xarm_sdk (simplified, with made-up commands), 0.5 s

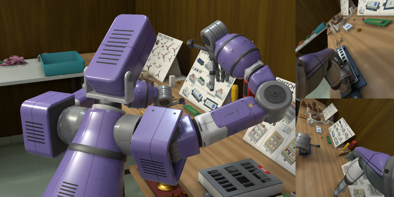R 497 -226 309, 0 0 -100, 100 0 0, 96, tips 15 -12 123, 21 106 124, 4 106 125, -13 107 122. L 648 64 15, -1 -1 -100, -72 -70 2, 28, tips 15 -17 107, 16 -75 108, 6 -45 63, -10 -42 57. Base. Camera -724 -516 696, 85 40 -34, 41 -91 -3
right.set_servo_cartesian([496.6, -225.7, 309.4, 180.0, 0.0, 90.0])
right.set_gripper_position(850)
right.move_thumb(14.9, -12.0, 123.1)
right.move_index(21.1, 105.7, 124.2)
right.move_middle(4.0, 106.3, 125.3)
right.move_ring(-12.5, 106.7, 121.6)
left.set_servo_cartesian([647.6, 64.2, 15.0, 179.1, -0.3, -45.8])
left.set_gripper_position(248)
left.move_thumb(14.8, -16.9, 106.9)
left.move_index(16.2, -75.2, 108.0)
left.move_middle(6.1, -44.7, 63.2)
left.move_ring(-9.9, -42.1, 56.8)
base.move(0.0, 0.0, 0.0)

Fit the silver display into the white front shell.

right.set_servo_cartesian([496.5, -225.8, 309.4, 180.0, 0.0, 89.9])
left.set_servo_cartesian([646.8, 67.2, 37.5, 179.2, -0.3, -45.8])
left.set_gripper_position(265)
left.move_thumb(16.0, -16.2, 107.0)
left.move_index(15.8, -75.3, 108.0)
left.move_middle(6.1, -44.2, 65.7)
left.move_ring(-9.9, -41.6, 58.9)
base.move(0.1, 0.0, 0.0)
